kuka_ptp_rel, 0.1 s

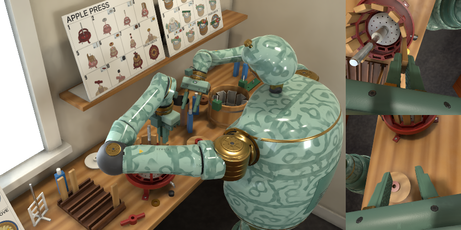R joints 91 46 -87 103 -82 75 -77, 442 -86 185, -17 64 -75, 96 27 1, 41. L joints 99 49 -75 130 -123 127 -53, 353 182 242, 0 0 -100, -100 0 0, 9. Torso joints 347. Base. Camera -287 916 1057, 51 -63 -59, -77 -63 1

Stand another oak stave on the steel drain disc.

L: PTP_REL {A1 -0.90, A2 0.18, A3 0.08, A4 0.29, A5 -0.67, A6 -0.19, A7 0.06}
L: GRIP(0.0)
